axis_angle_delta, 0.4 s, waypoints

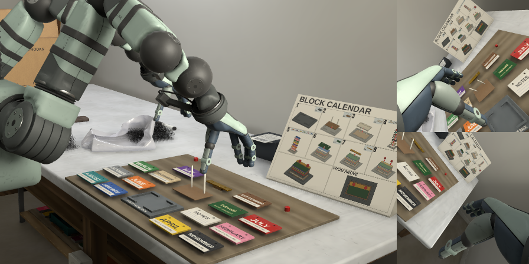R 343 -447 258, 0 0 -100, 100 0 0, 81, tips 13 -10 103, 18 89 104, 3 90 105, -11 90 102. L 486 -92 269, 0 0 -100, -100 0 0, 81, tips 13 10 103, 18 -89 104, 3 -89 105, -11 -90 102. Base. Camera -314 -1151 566, 62 74 -25, 77 -64 4

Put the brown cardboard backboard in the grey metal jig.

right position: 0.0 0.1 0.1; rotation: -0.99 0.02 -0.12 0.1
left position: 0.0 0.1 0.0; rotation: -1.00 0.00 0.06 0.1
base: 0.8 -2.7 -0.9
